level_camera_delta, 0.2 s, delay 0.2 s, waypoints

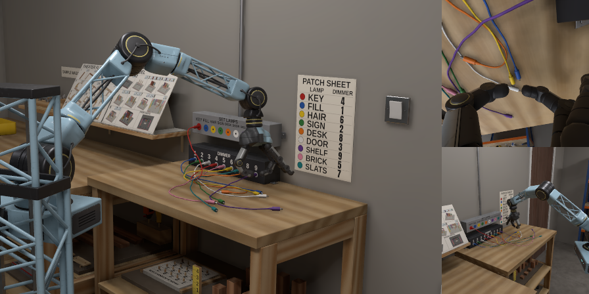R 136 507 2105, 7 98 -16, 95 -1 31, 22, tips 0 -24 157, 30 125 157, 0 22 160, -30 119 162. Base. Camera 573, 0 19 98, 100 -1 0

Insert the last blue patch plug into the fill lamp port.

R505512503500500500501t500500500i500501499m500500500r500506495 B500500499
